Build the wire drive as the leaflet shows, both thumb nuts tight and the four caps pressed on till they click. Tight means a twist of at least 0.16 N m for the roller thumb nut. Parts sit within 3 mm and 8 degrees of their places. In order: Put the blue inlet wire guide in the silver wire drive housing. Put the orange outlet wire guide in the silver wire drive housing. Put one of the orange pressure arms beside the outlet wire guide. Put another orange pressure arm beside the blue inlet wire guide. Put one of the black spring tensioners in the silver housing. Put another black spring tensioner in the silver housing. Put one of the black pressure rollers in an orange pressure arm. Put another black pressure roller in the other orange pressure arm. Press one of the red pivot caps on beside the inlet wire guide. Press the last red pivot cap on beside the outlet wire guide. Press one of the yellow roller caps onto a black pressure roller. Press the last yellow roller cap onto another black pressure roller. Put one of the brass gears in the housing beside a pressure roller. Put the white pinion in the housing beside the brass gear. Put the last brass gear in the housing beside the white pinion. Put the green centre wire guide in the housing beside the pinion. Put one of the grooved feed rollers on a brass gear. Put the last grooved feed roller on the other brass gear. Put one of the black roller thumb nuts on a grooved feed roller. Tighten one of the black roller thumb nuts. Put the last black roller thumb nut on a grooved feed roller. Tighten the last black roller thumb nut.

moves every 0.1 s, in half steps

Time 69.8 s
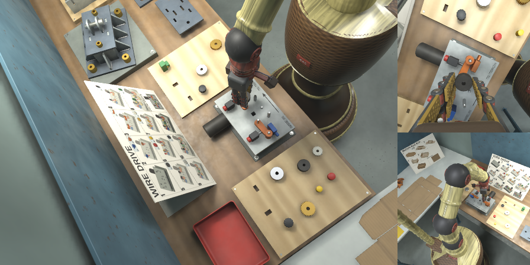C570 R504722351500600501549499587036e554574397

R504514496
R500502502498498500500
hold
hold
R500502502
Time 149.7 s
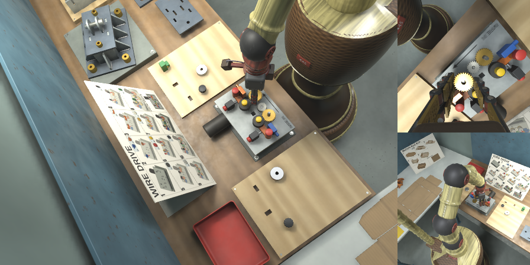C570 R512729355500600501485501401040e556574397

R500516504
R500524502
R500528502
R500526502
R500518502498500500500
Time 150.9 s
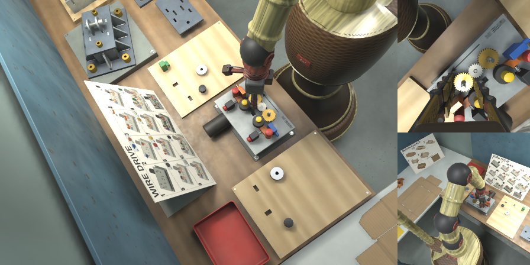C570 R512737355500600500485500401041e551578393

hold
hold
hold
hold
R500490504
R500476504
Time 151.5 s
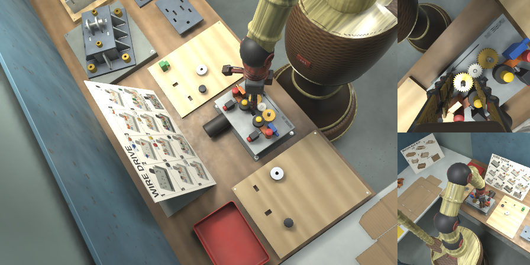C570 R512736355500600500485500401047e552578393

R500448504
R500428504500504500479
R498422500500520500500
R496434498500542500500
R492456497500560498500
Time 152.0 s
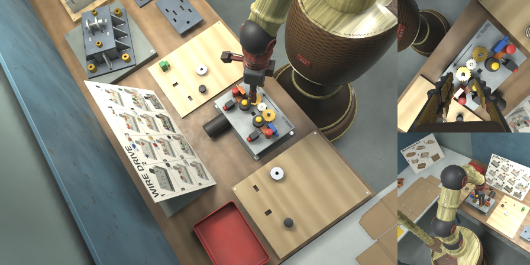C570 R512721355500600500471500404042e559571401

R490476497500570498500
R490490497500576498500
R492494497500576500500
R492496497500576500500
R492496497500576500500
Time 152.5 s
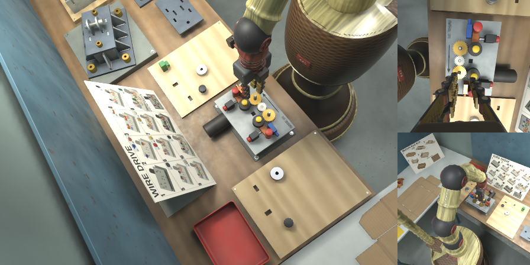C570 R509718353500600500419500442026e559570401

R492498497500578500500
R492500497500578500500
R492500497500576500500
R492500497500576500500
R490500497500576500500
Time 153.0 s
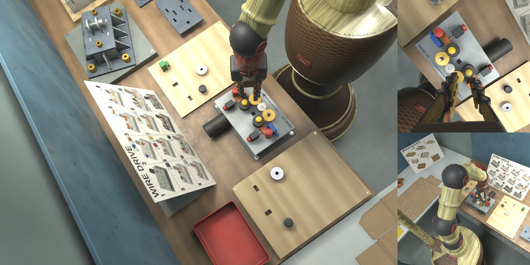C570 R507719351501600500400501499026e557571400

R490502497500576500500
R489504495500576500500
R492508497500576500500
R492512497500574502500
R494514499498566502500
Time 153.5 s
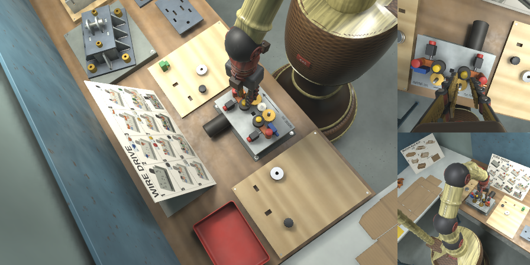C570 R504721350501600501426500567026e555573397

R496516498498546500500
R498518500500528500500
R498512502500512500500
hold
hold
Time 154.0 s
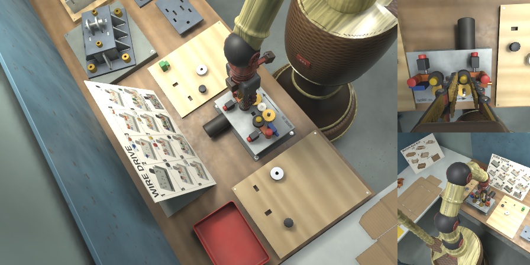C570 R504725349501600500444500583026e552575395

hold
R500496502
R500498502
R500504502
R502512502
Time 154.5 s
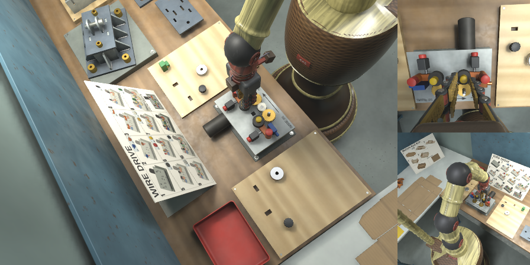C570 R504725349500600500444500583026e552575395

R502514502
R500514502
R500512504
R500512504
hold
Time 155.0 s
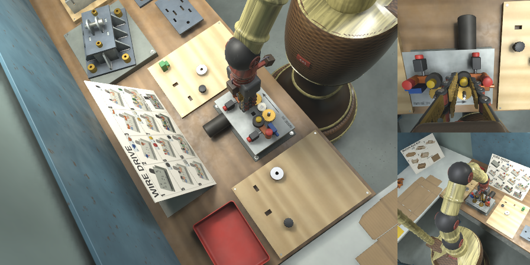C570 R504729349500600500444500583026e550577393

hold
hold
R500496502500500500483
hold
R500498502
hold
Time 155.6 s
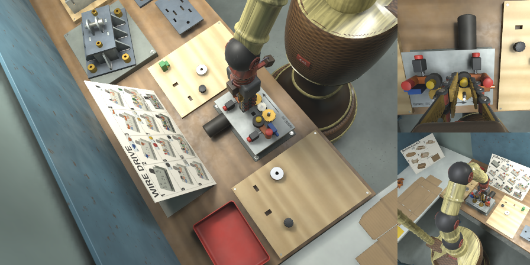C570 R504730349500600500444500583021e550577393

hold
Re493496493
hold
hold
hold
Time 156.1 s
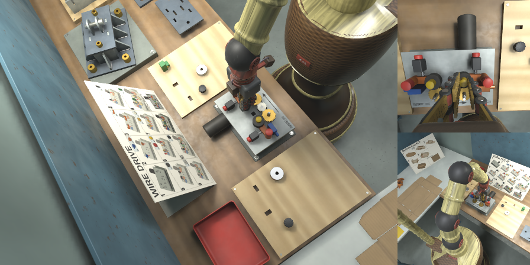C570 R504730349500600500444500583016e550577393

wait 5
R502496504
hold
hold
hold
R500494502
hold
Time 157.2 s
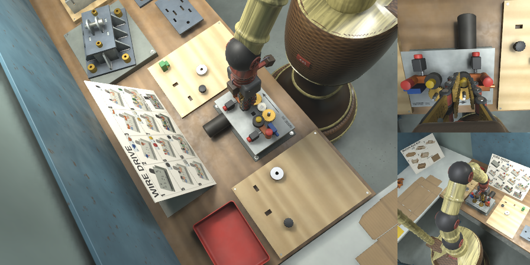C570 R504730349500600501444500583016e550577393

R500490502
R500488502
hold
hold
hold
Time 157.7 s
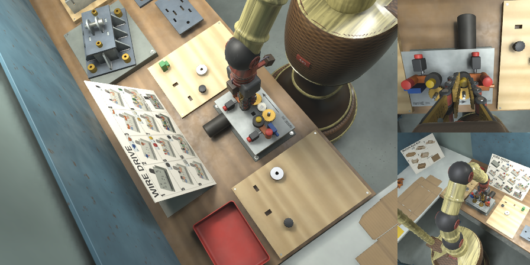C570 R504729349501600500444500583015e550577393

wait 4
R500490500500500500510
R500490500500500500508
hold
hold
R502492502
hold
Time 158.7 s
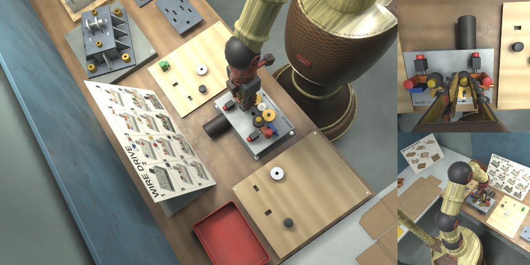C570 R504728349500600500444500583024e551576394

hold
hold
hold
hold
R500488502
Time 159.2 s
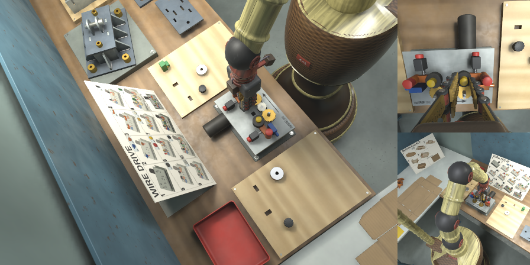C570 R504729349501600501444500583024e550576393

R498476504498500500514
R493456507498496500500
R483446516500490500500
R457458532500474500500
R431482549500458500500
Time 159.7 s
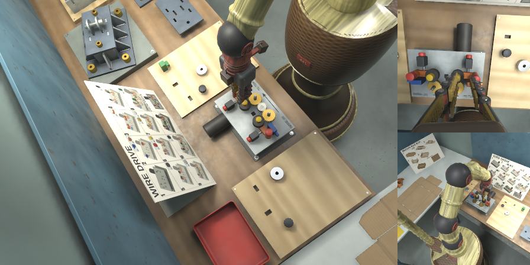C570 R498719353500600500434501575029e553573399

R415504557500448500500
R411512559502446500500
R414516561502446502500
R416516561502446502500
R418516561500446502500
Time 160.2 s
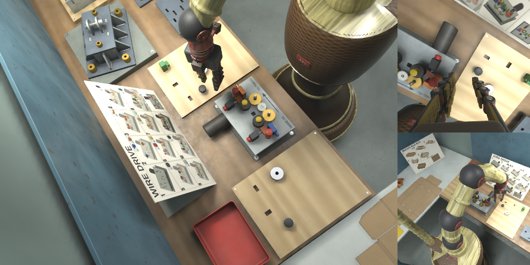C570 R478723366501600500409501541038e540577402

R415514559500446502500
R415516559500446502500
R415516559502446502500
R415516559502446502500
R415514557500446504500
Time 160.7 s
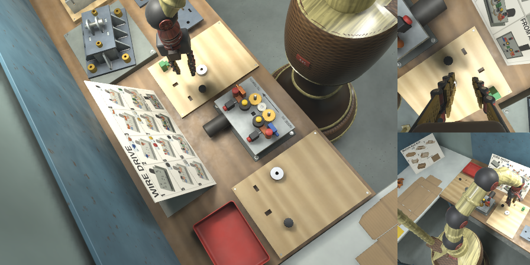C570 R453728382502600500401502489038e526585407

R417516557500446502500
R417514557500446502500
R421516554500450502500
R432518547500456504500
R455518533502470504500
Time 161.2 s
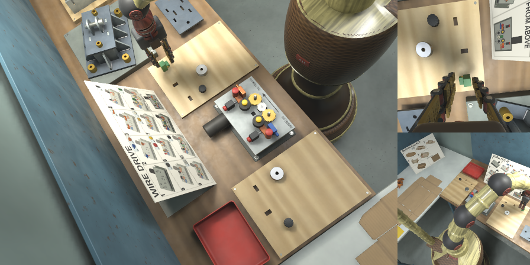C570 R435732394502600500413501451038e512594412

R478516516502482502500
R494508505
R500500500500498502500
R502496500
hold
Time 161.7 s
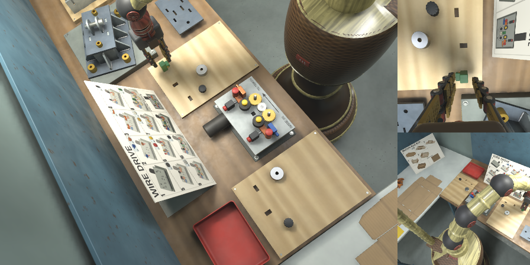C570 R431735396501600500417501444038e509597413

hold
hold
hold
R504496498
hold
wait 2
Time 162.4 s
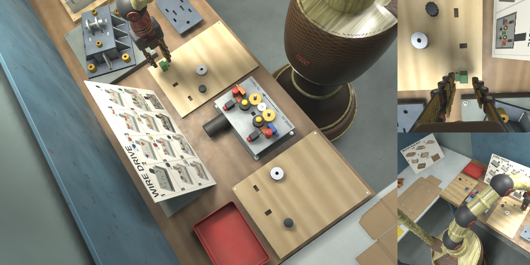C570 R431735396501600500417501444038e509597413

R504510500
R502524500
R502530500500498500500
R502524500
R504512502
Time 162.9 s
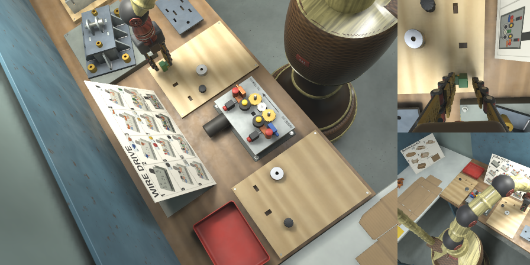C570 R431740396501600501418501443038e507600412

hold
hold
R504496500500500502472
hold
hold
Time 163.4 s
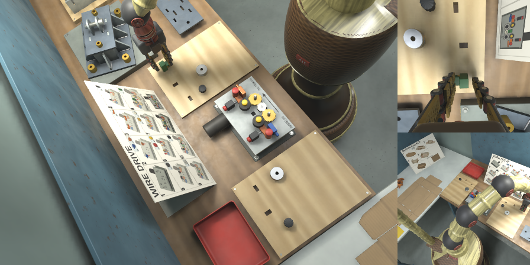C570 R431741396500600501418500443038e507600412

R502498500
hold
hold
hold
hold
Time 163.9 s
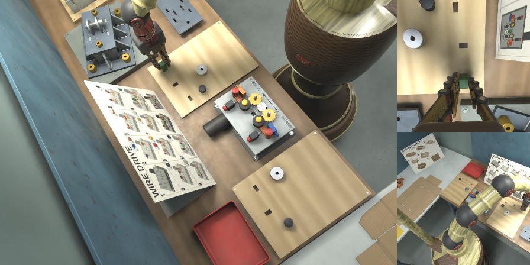C570 R431741396500600501418500443019e507600412

hold
hold
hold
hold
R504486500
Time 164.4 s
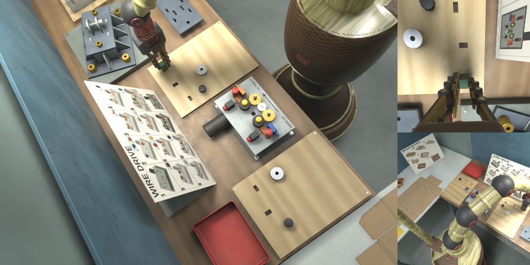C570 R431741396500600501418500443019e507600412

R506474499
R515454492
R530444481
R556444462
R581456446500500498500
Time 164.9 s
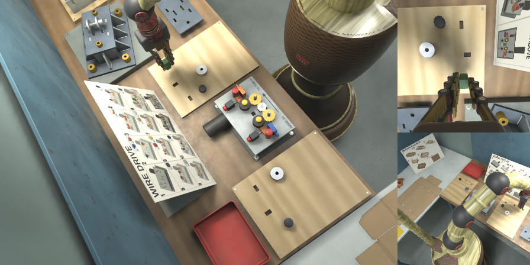C570 R439730391499600501417500444019e515592411

R592462436
R594462434
R592462436
R594462438
R594462438
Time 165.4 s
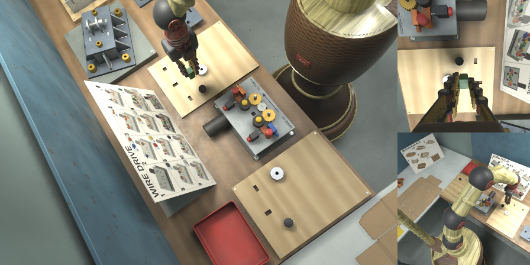C570 R463722375499600501417500444019e532581406

R594462436
R594462436
R594462436
R594462436
R594462436
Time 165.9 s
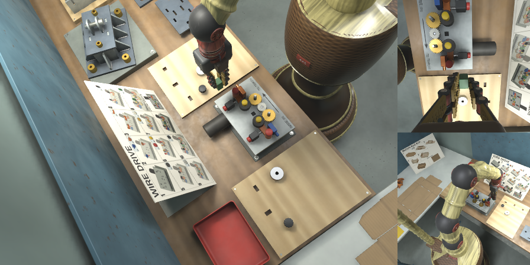C570 R487713359499600501417500444019e549573403

R592462438
R592470438
R589496441
R579528446
R554564462
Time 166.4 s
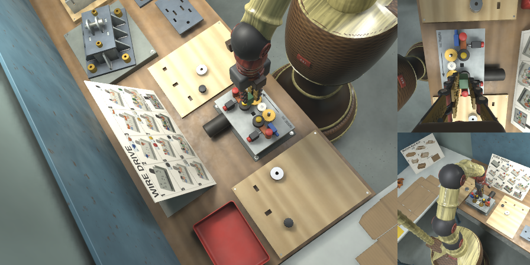C570 R509713344499600501417500444019e560570400

R528582481
R508572495
R500546502
R500518504
hold
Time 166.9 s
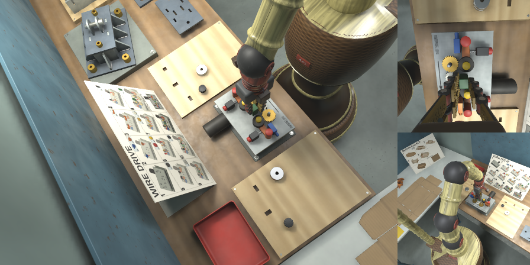C570 R511726342500600501417501444019e555576392

hold
hold
hold
hold
R498498504
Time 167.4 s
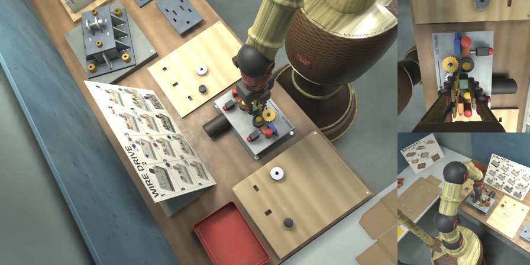C570 R511726342500600501417501444019e555576392

R499498506
hold
R498496504
hold
hold
R500502502
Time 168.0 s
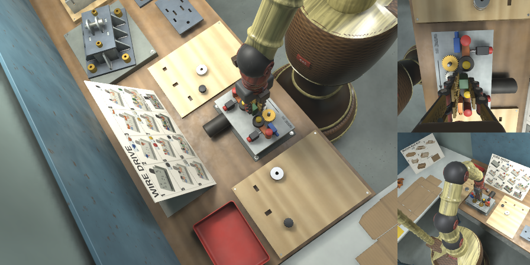C570 R510726343500600501417501444019e555576392

R498506502
R498508502
R498506502
R500504504
R500506504
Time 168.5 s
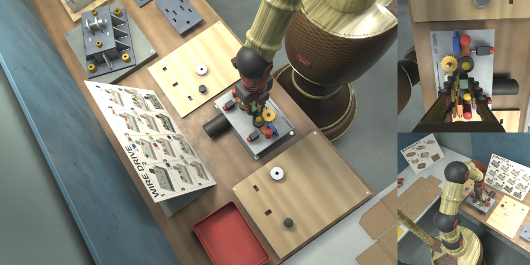C570 R510728343501600501417501444019e554577391

R500510502
R498512502
hold
hold
R498500504498500502510
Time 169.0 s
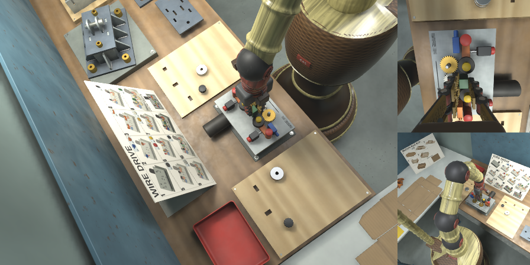C570 R510730343501600501417501444019e553578390

R498500504498500500507
hold
hold
hold
R502500504500500502500
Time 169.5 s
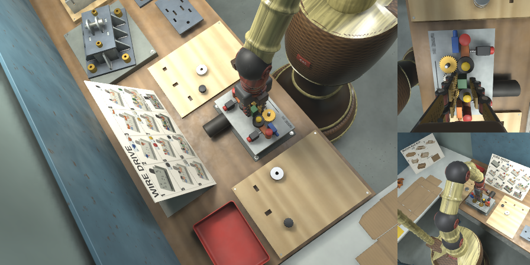C570 R510730343501600500417501444026e553578390

hold
hold
hold
R500490504
R500476504500500500534
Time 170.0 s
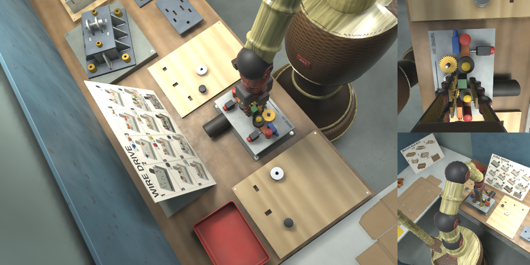C570 R510730343500600500417500444026e553578390

R497452506500502500500
R490438517500506500500
R466450544500516500500
R443474570500528500500
R428498584500534500500
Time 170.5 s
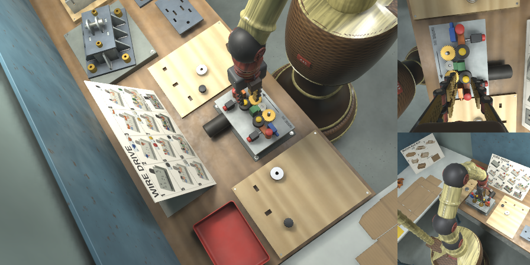C570 R506720348500600500413500450031e555573399

R424508586500536500500
R426514588502536500500
R426514588502536500500
R429514590502534502500
R429514590502534502500
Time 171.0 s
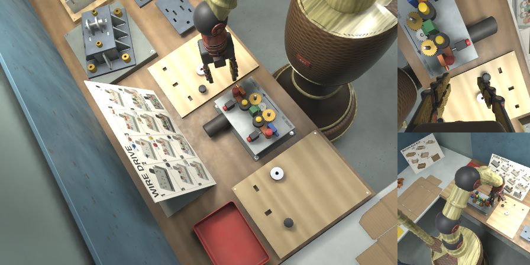C570 R487723369501600499402501480060e545575406

R428514588502536502500
R428518586502534502500
R437532573502530502500
R453548557502522502500
R475548533502514502500
